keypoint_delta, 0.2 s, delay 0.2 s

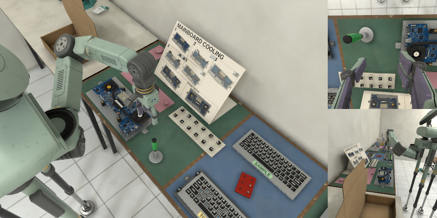R -60 778 538, 3 100 -6, -64 6 77, 61. Base. Camera 974, 0 81 59, 100 0 0

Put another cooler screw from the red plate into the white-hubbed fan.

R511503493476502532526497470
